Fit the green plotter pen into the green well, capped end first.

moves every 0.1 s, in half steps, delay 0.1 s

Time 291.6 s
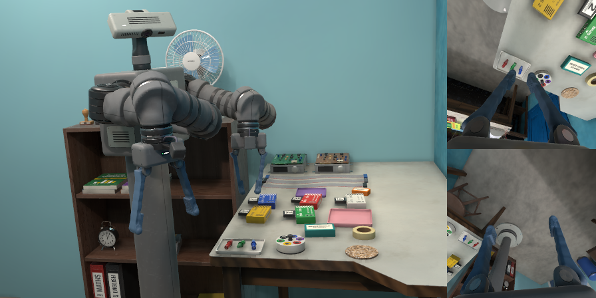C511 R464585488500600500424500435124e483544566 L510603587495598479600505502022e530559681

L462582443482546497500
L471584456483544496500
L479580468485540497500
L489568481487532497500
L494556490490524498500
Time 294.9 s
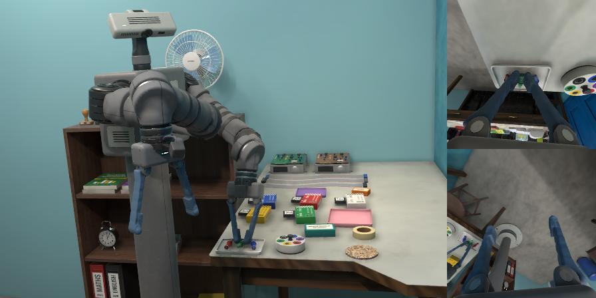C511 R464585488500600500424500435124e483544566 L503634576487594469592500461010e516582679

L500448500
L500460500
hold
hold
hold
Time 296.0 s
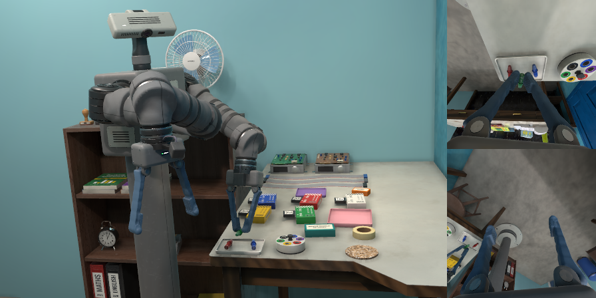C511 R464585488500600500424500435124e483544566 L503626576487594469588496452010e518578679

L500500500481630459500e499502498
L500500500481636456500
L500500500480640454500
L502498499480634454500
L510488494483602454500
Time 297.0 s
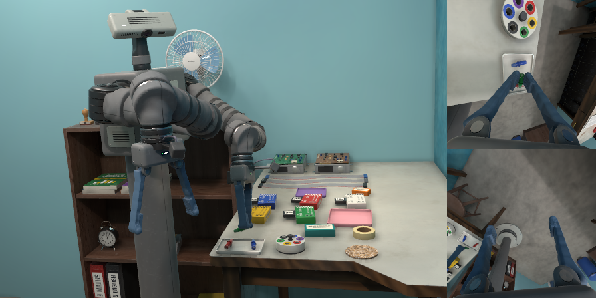C511 R464585488500600500424500435124e483544566 L507622574500593464467466412010e520575678

L547464479483508452500
L549468480483508452500
L547472481483510452500
L546476483485510450500
L543482482483510449500
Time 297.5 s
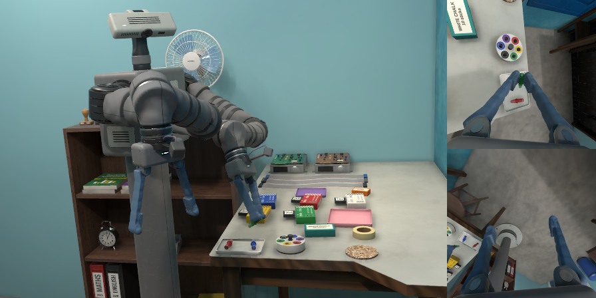C511 R464585488500600500424500435124e483544566 L517616570527585455452471417010e522572679

L541486484483508449500
L540492485483508449500
L537496488485508450500
L534502490483510452500
L529508491483510452500
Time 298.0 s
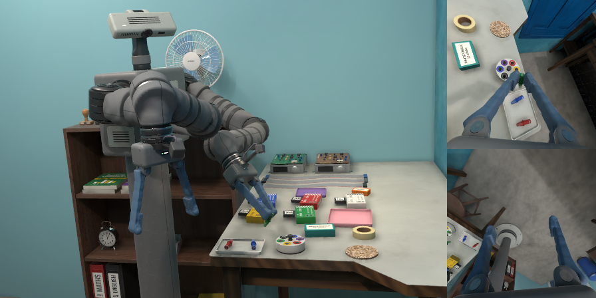C511 R464585488500600500424500435124e483544566 L525613567550567445439482423010e523573681

L523516494482510450500
L518522493483508452500
L513526497486508455500
L507524499487508459500
L502522499489506468500
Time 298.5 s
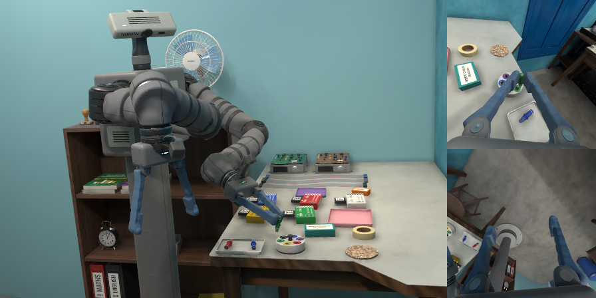C511 R464585488500600500424500435124e483544566 L530616566565542436431495427010e522576682

L500518500492504475500
hold
L500506500498502491500
hold
hold
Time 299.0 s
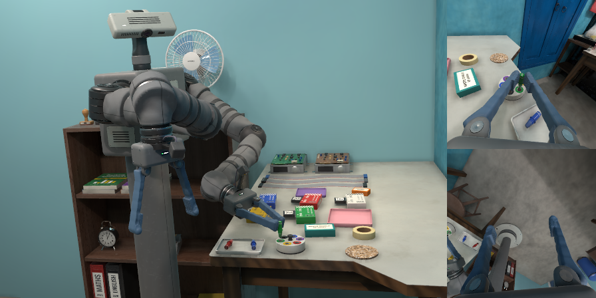C511 R464585488500600500424500435124e483544566 L530619566568528433429503429010e520579683

hold
hold
L500502500501500502500
L500508500
L502512499503500503500
L502516499
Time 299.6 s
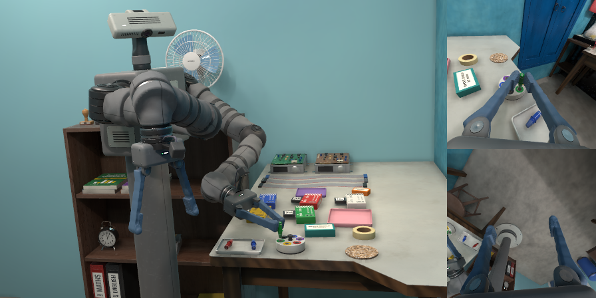C511 R464585488500600500424500435124e483544566 L530620566568527432429504430010e520579683

L500516500
L500516500503500500500
L500516500
L500516500
L500518500
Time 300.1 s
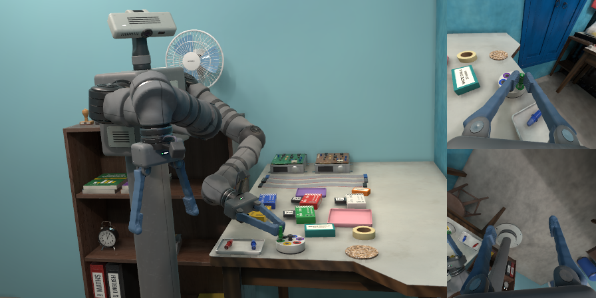C511 R464585488500600500424500435124e483544566 L530623566568529433429504430010e519580682

L500516500
L500518500
L500516500
L500516500
L500512500
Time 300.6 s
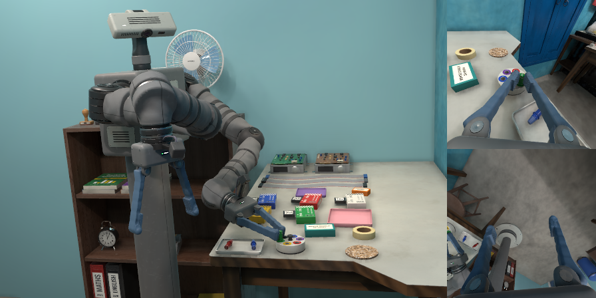C511 R464585488500600500424500435124e483544566 L530626566568529433429504430010e518581682

L500508500
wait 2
L500502500
L500500500500500500510
L500498500500500500508
hold
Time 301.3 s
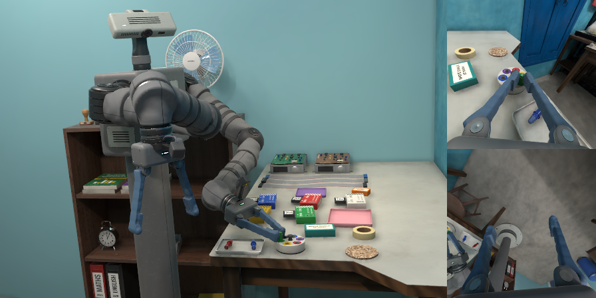C511 R464585488500600500424500435124e483544566 L530627566568529433429504430010e518582682

hold
L500496500
L497486505
L489472512500500500531
L480444522
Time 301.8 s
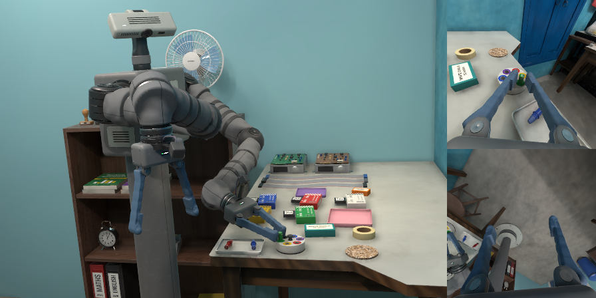C511 R464585488500600500424500435124e483544566 L530626566568529433429504430018e518582682

L472420529500500500540
L469406531500500500540e525486521
L469408531500500500540e523486518
L473420527500500500540
L480436522500500500540
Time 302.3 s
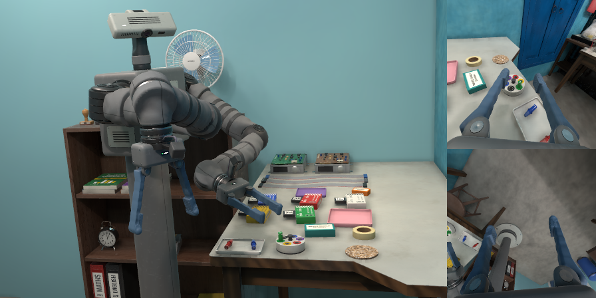C511 R464585488500600500424500435124e483544566 L524611571568529432428504430058e522580686

L487458513500500500540
L492476506500500500540
L497490503500500500540
L498496501499498498540
L500500500499498498540
